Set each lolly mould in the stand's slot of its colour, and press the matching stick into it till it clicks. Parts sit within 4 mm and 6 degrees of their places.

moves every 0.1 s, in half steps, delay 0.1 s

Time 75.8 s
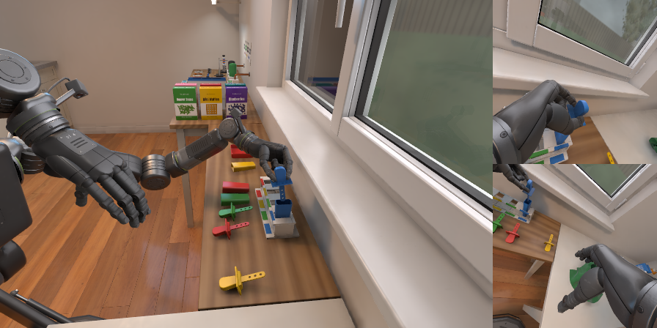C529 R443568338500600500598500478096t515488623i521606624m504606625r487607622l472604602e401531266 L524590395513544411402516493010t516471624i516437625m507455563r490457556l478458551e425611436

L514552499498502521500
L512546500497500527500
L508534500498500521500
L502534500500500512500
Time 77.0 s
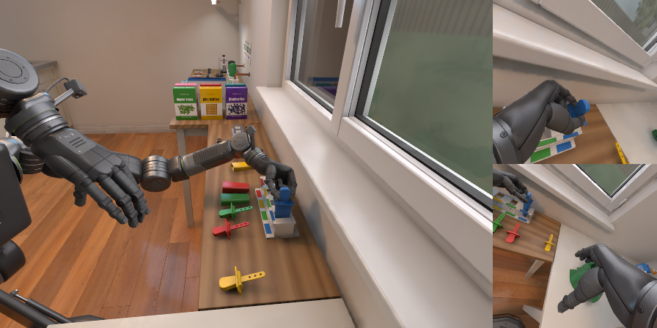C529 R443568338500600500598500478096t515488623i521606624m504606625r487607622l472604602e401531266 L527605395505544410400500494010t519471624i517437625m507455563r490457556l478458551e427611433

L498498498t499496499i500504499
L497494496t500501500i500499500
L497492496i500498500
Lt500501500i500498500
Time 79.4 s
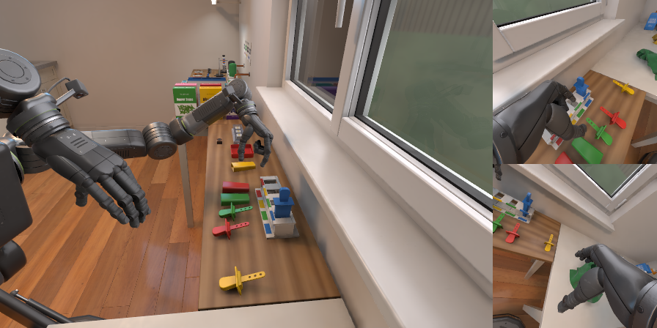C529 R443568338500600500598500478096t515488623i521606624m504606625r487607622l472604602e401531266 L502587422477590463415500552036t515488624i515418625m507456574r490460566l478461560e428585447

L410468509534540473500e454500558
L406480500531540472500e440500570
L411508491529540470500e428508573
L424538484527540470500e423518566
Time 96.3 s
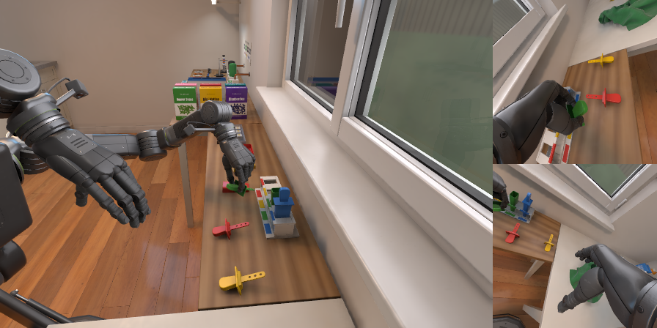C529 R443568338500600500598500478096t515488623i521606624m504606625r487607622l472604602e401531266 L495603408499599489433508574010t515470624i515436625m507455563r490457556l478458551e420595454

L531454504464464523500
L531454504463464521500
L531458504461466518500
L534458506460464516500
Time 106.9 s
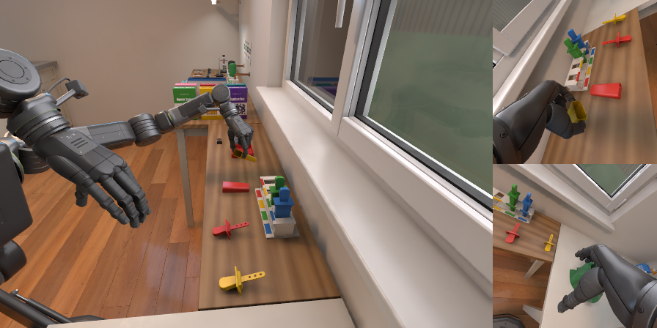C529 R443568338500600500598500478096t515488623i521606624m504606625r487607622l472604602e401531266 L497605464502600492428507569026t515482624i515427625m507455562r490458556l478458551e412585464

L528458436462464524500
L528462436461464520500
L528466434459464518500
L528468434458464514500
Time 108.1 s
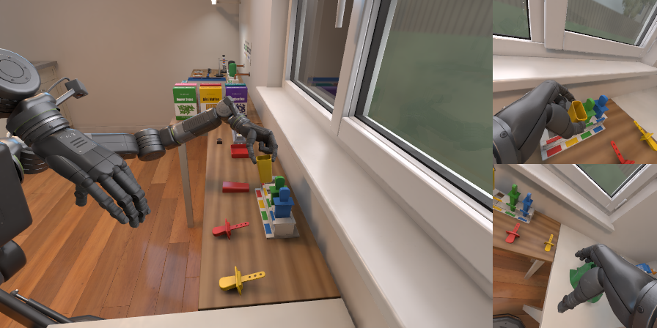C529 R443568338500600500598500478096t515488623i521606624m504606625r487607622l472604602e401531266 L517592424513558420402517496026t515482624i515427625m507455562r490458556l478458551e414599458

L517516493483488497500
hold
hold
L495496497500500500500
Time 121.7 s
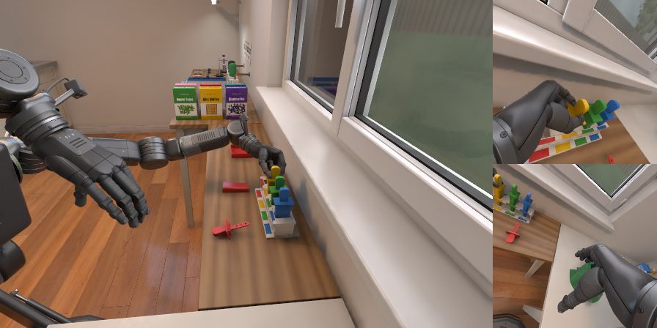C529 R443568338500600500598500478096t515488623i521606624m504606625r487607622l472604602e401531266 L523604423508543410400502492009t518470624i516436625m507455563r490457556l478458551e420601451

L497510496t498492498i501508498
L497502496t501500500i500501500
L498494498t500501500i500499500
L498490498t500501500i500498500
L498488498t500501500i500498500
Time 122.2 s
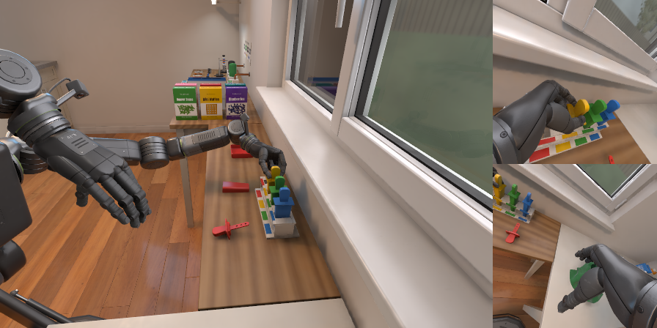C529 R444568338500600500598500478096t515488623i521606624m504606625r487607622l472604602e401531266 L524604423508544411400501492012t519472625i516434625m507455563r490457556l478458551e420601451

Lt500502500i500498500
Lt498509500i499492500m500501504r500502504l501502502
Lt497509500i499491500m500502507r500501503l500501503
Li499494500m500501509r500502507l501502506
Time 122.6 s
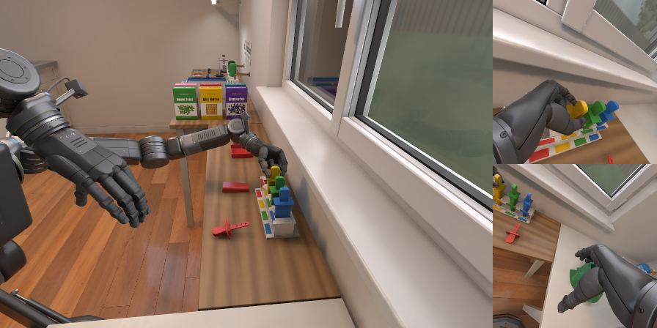C529 R443568338500600500598500478096t515488623i521606624m504606625r487607622l472604602e401531266 L524603423508544411400501492022t517479625i516427625m507457566r490458558l478459553e420600451

Lr500500504l500500504
Lm499499504r500500504l500500502
L494496499t499501500i500499500r500500502l500500502
L488490510t499507500i500493500r500500502
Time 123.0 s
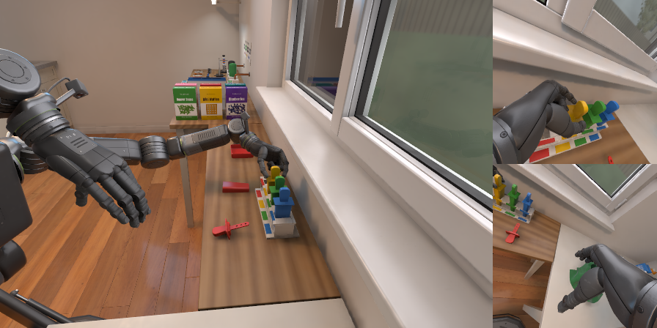C529 R443568338500600500598500478096t515488623i521606624m504606625r487607622l472604602e401531266 L523603423508544411400501492026t516482625i515425625m506456573r490459564l478460557e420600451

L478482525502502500500t500510500i500490500m500500501
L467472541510508500500r500501501l501500501
L459466551518518501500r500501501
L455460553531530500500i500499500
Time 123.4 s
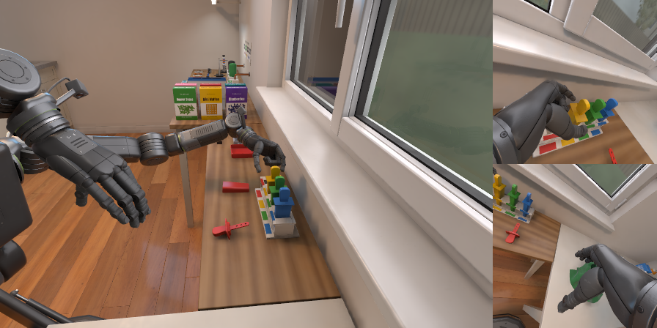C529 R443568338500600500598500478096t515488623i521606624m504606625r487607622l472604602e401531266 L518599431503550413400502497040t515491625i515415625m506456574r490459565l479460559e419596455

L453460552538538499500l500501501
L450458548542542496500r500500501
L445458545544544494500t499500500
L440456540543544490500
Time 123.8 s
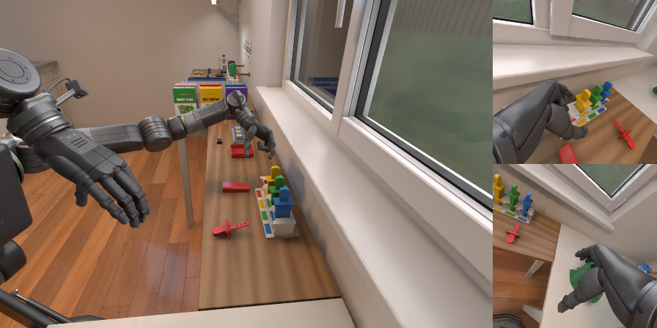C529 R443568338500600500598500478096t515488623i521606624m504606625r487607622l472604602e401531266 L509593442484571431403501524041t515492625i515415625m506456574r490460566l478461560e425579452

L437458532542542486500
L432458525541542482500
L428460516539544480500
L422462505539544478500e458514545
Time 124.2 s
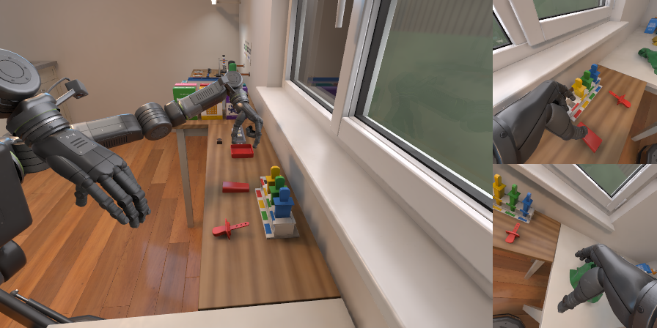C529 R443568338500600500598500478096t515488623i521606624m504606625r487607622l472604602e401531266 L496586449477588459414502551041t515492625i515415625m506456574r490460566l478461560e422573455

L421470493536542477500e449520551
L421486478534542473500
L425504468529542472500
L438532465527544468500
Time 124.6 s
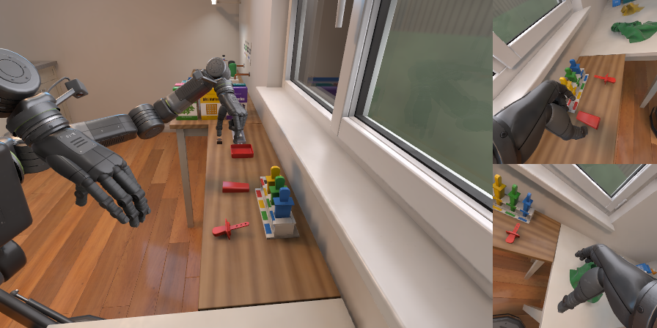C529 R443568338500600500598500478096t515488623i521606624m504606625r487607622l472604602e401531266 L482584448487598487432500574041t515492625i515415625m506456574r490460566l478461560e411579466

L455556468524544467500
L475572474522544465500
L486578482520542464500
L496580491517542462500
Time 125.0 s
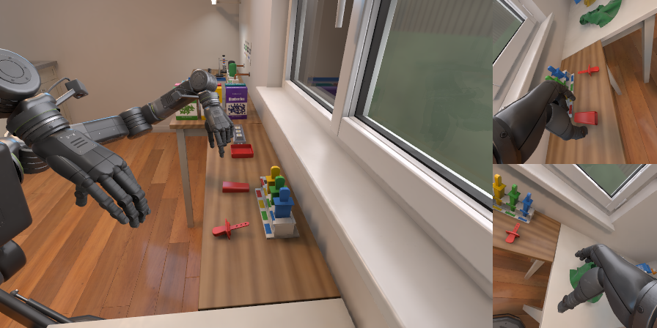C529 R443568338500600500598500478096t515488623i521606624m504606625r487607622l472604602e401531266 L477597444509599504457500590041t515492625i515415625m506456574r490460566l478461560e397582474

L501580496515542461500
L506580499512542457500
L506576501508542458500
L506564501505536464500
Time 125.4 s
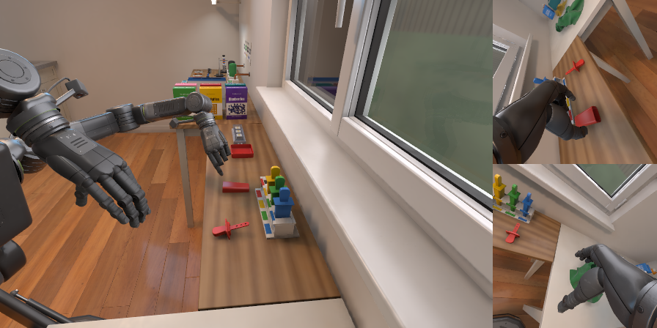C529 R443568338500600500598500478096t515488623i521606624m504606625r487607622l472604602e401531266 L479612443537593506484500599041t515492625i515415625m506456574r490460566l478461560e386577479

L506550501503528473500
L504526499501516484500
hold
L498498500
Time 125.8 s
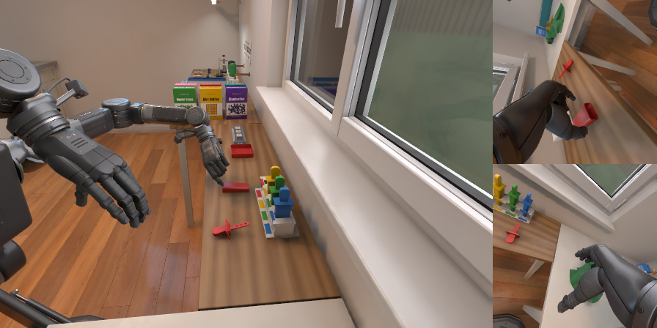C529 R443568338500600500598500478096t515488623i521606624m504606625r487607622l472604602e401531266 L480619444550587501497500600041t515492625i515415625m506456574r490460566l478461560e383575480

hold
hold
L504514497
L507528497
L509538496
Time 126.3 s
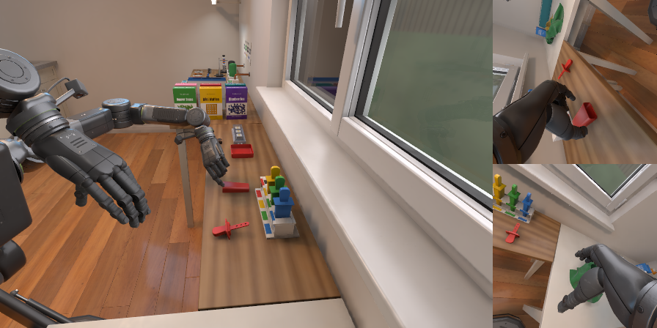C529 R443568338500600500598500478096t515488623i521606624m504606625r487607622l472604602e401531266 L481622443549587501497500600041t515492625i515415625m506456574r490460566l478461560e384577480

L509534496i500502500
L506528497t500497500i500504500
L504520499
hold
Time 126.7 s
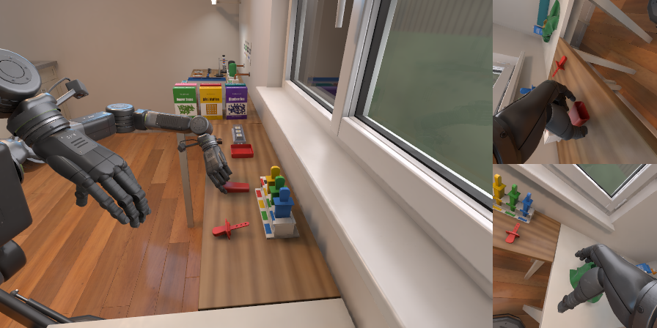C529 R443568338500600500598500478096t515488623i521606624m504606625r487607622l472604602e401531266 L483628443549587501497500600038t515490625i515418626m506456574r490460566l478461560e386580479

Lt500501500i500501500
Lt500496500i500506500m500500499r500500499l501500499
Lt500500499i500502500m500500501r500500499l501500500
Lt500497500i500505500r501500500
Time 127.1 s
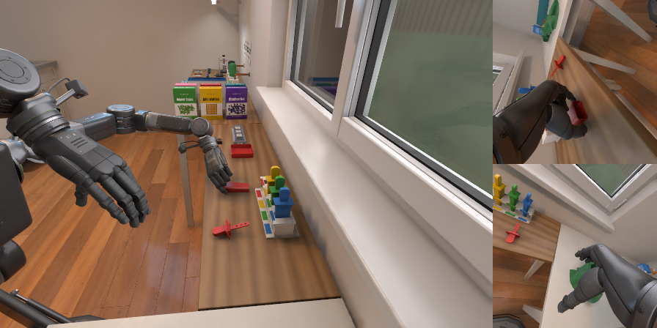C529 R443568338500600500598500478096t515488623i521606624m504606625r487607622l472604602e401531266 L483629443549587501497500600033t515488625i515422626m506456574r490460566l479461559e386580479

L498498498t500496500i500505500m500500501r500500501
Li500505500
Lt501496500i500505500
Lt500495500i500506500
Lt500497499i500504499m500500499r500500499
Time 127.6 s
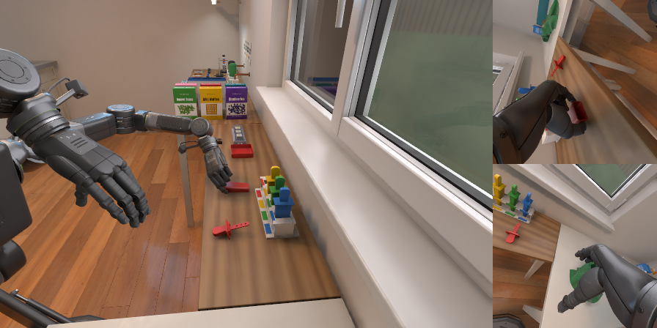C529 R443568338500600500598500478096t515488623i521606624m504606625r487607622l472604602e401531266 L483629443549587501497500600027t515484625i515427626m506457574r490460566l479461560e386580479

Lt501493499i501507498m500500497r500500497l500499498
Lt501488498i501511497l500500497
Lm500500497r500500497l501500497
Lt501487498i501511498m500500497r500500497l501500497
Lm500500497r500500497
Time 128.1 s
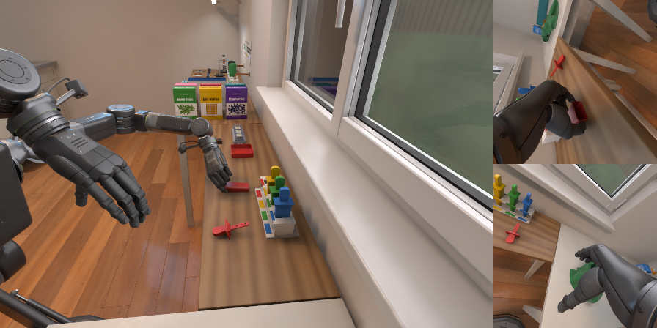C529 R443568338500600500598500478096t515488623i521606624m504606625r487607622l472604602e401531266 L483629443549587501497500600026t515483624i515428625m506456570r490460562l479461556e386580479

Lm500500497r500500497l500500498
Lt500488499m500500497r500500497l500500498
hold
L498494498500498500500m500500497r500499497l500499498
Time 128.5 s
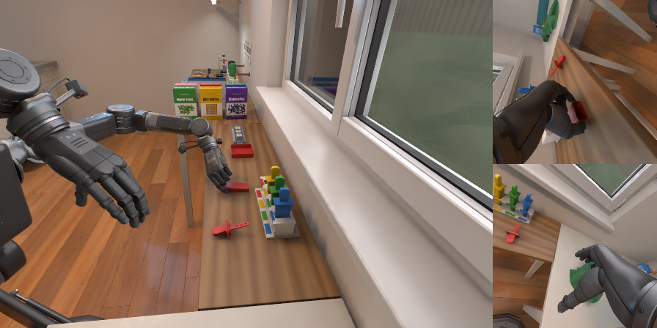C529 R443568338500600500598500478096t515488623i521606624m504606625r487607622l472604602e401531266 L483629443549587501497500600026t515483624i515428625m506456567r490460559l479461553e386580479

L500484498499490506500
L502472498497482517500m500500497
L506456497493470528500m500499498r500499499l500499499e525514491
L509446496490462534500
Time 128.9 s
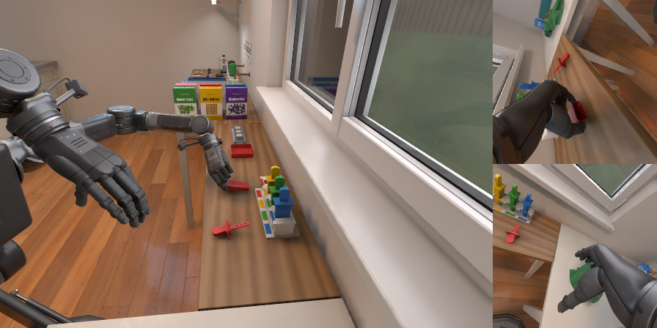C529 R443568338500600500598500478096t515488623i521606624m504606625r487607622l472604602e401531266 L483625443540592504486501599026t515483625i515428625m506456563r490459557l478459552e388582478

L513440495487458537500
L517442495482458536500r499499499l500499499
L520444496480458534500
L524446497478458535500
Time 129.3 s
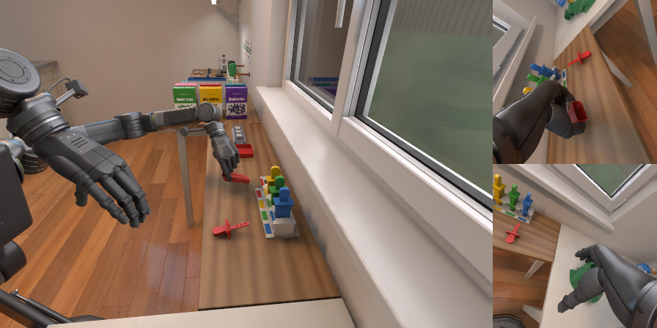C529 R443568338500600500598500478096t515488623i521606624m504606625r487607622l472604602e401532266 L486615443515599502458505591026t515483625i515428625m506455563r490458556l478458551e397586474

L526448497476458533500
L529450494473458532500
L531454494471460528500
L534456496470460524500
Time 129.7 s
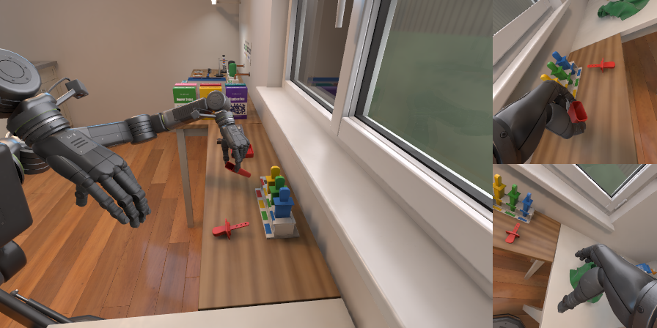C529 R443568338500600500598500478096t515488623i521606624m504606625r487607622l472604602e401531266 L491605441495599485434508574026t515483625i515428625m506455563r490458556l478458551e408586467

L534458498468460522500
L536460495465460521500
L538462495465460517500
L540466494464460515500
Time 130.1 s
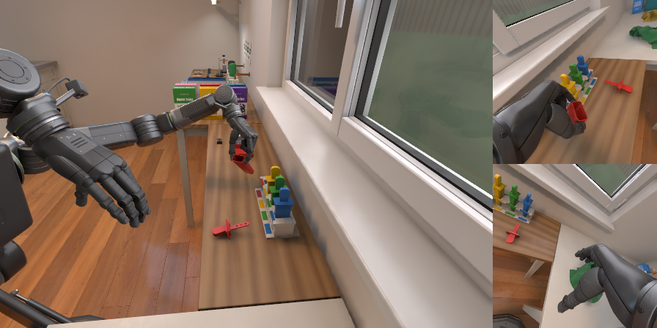C529 R443568338500600500598500478096t515488623i521606624m504606625r487607622l472604602e401531266 L498598440488591461415511551026t515483625i515428625m506455563r490458556l478458551e414585463

L540470494463462511500
L542474494461462509500
L542480496460462506500
L544486496460462504500
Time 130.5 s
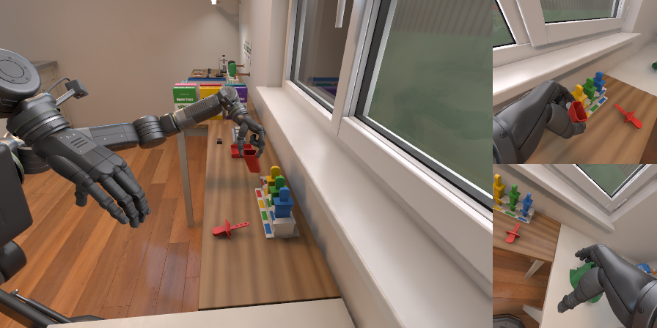C529 R443568338500600500598500478096t515488623i521606624m504606625r487607622l472604602e401531266 L507593438494577436404514525026t515483625i515428625m506455563r490458556l478458551e416586461

L544496498459462500500e489524504
L542508498461464497500
L531518500467468496500
L520520500475476497500
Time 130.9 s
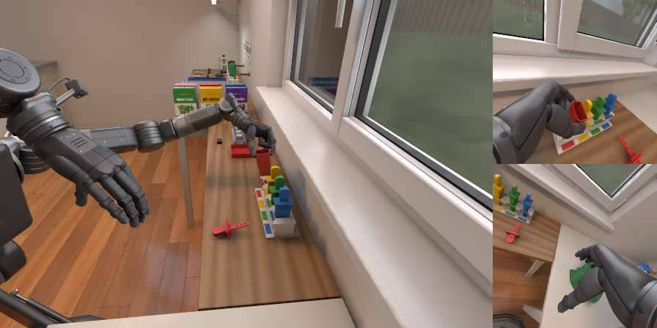C529 R443568338500600500598500478096t515488623i521606624m504606625r487607622l472604602e401531266 L516593437512558419401516497026t515483625i515428625m506455563r490458556l478458551e413592462

L508512500485486497500
hold
hold
hold
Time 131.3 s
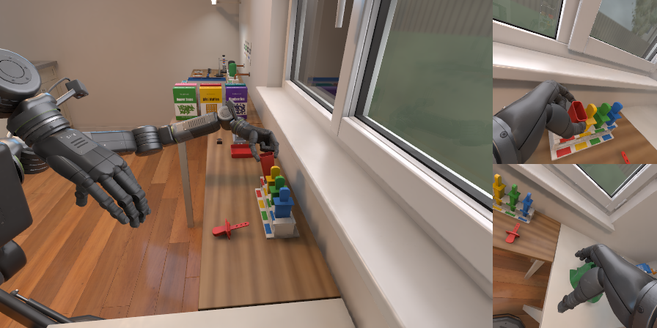C529 R443568338500600500598500478096t515488623i521606624m504606625r487607622l472604602e401531266 L518595437518552416402517490026t515483625i515428625m506455563r490458556l478458551e411595463

L498496498
L498498498
L502504498
L506514497501500504500
L512524498500500510500
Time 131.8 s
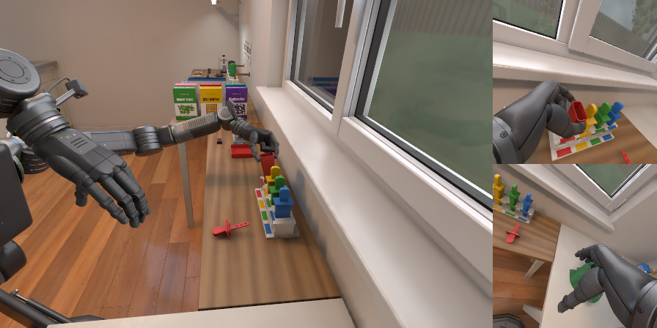C529 R443568338500600500598500478096t515488623i521606624m504606625r487607622l472604602e401531266 L519596437517552416402516490026t515483625i515428625m506455563r490458556l478458551e412595462

L516534501499500516500
L518540501498500521500
L516542501498500523500
L510536498499500516500
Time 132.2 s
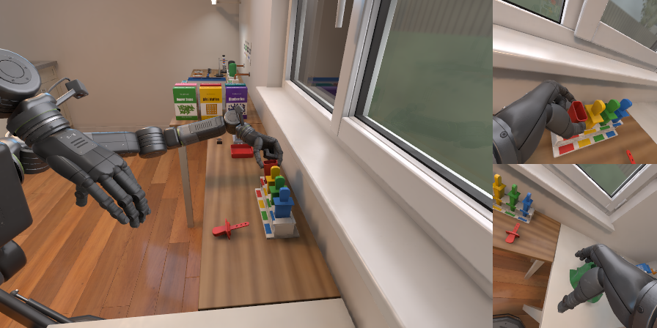C529 R443568338500600500598500478096t515488623i521606624m504606625r487607622l472604602e401531266 L522604438510553416401503490026t515483625i515428625m506455563r490458556l478458551e419593456

L502530498500500510500
L498522500
L498514500
L498506498
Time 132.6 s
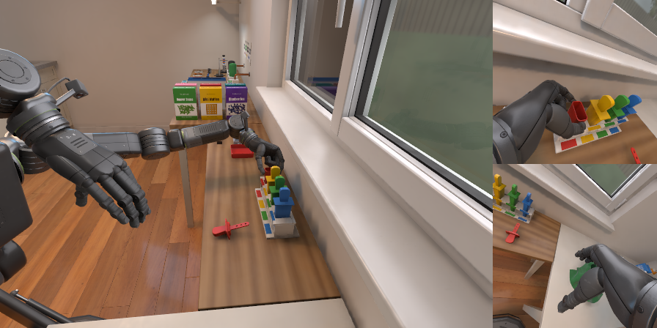C529 R443568338500600500598500478096t515488623i521606624m504606625r487607622l472604602e401531266 L523610438508553416401499490026t515483625i515428625m506455563r490458556l478458551e421593453

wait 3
Lt500494499i501506499
Lt499500500i500501500
Lt500501500i500499500
Lt500501500i500498500
Lt500502500i500498500
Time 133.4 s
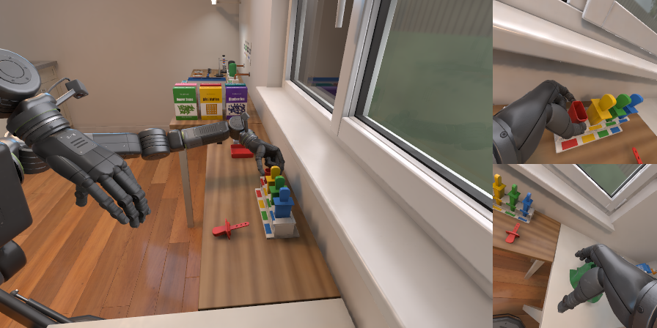C529 R443568338500600500598500478096t515488623i521606624m504606625r487607622l472604602e401531266 L523610438508553416401499490029t515485625i515426625m506455563r490458556l478458551e421594453

Lt500503500i500497500
Lt500507500i500491500m500501504r500500503l500501503
Lt500505500m500500506r500501503
Lm500500506r500502507l501502506
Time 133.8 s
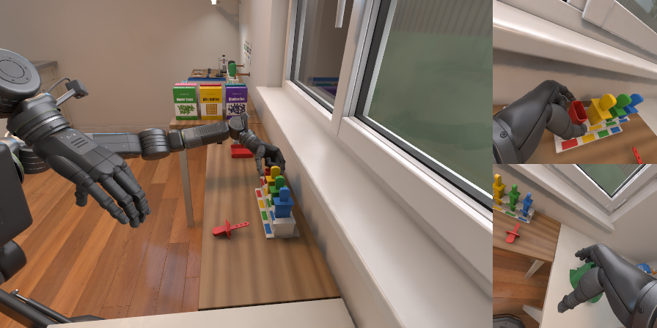C529 R443568338500600500598500478096t515488623i521606624m504606625r487607622l472604602e401531266 L523610438508553416401499490038t515490625i515418625m506456567r490458558l478459553e421594454

Lm500500506r500500504l501501503
Lt500499500m500501505r500500504l500500503
Lt500499500l500500502
Lm500500502r500500502
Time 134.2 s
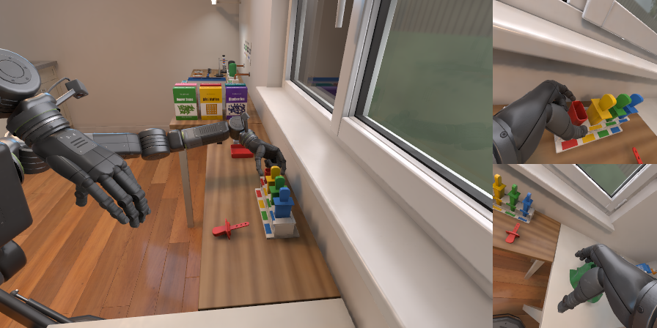C529 R443568338500600500598500478096t515488623i521606624m504606625r487607622l472604602e401531266 L523610438508553416401499490038t515490625i515417625m506457574r490459564l478460558e421594454

Lr500500502
Ll501500501
hold
Lr500501501
L496494499l500501501
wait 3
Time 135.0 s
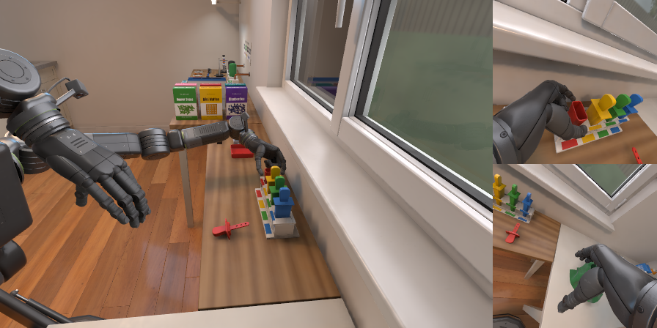C529 R443568338500600500598500478096t515488623i521606624m504606625r487607622l472604602e401531266 L523610438508553416401499490039t515490625i515417625m506457574r490460566l478461560e421594454

L495482505
L492464510502502500500
L479444506510508500500
L468434494520518500500t500498500i500503500
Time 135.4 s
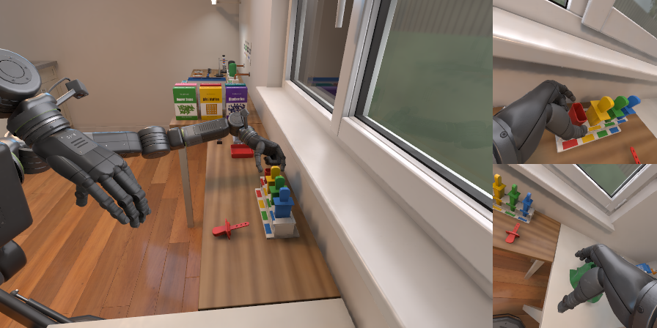C529 R443568338500600500598500478096t515488623i521606624m504606625r487607622l472604602e401531266 L522605439506555417400499492039t515490625i515417625m506456574r490460566l478461560e421591455

L457438476533528500500t500496500i500505500
L449446457540538498500i500505500
L444460443544542498500t500496500i500505500
L445470437544542494500t500496500i500504500e500476508
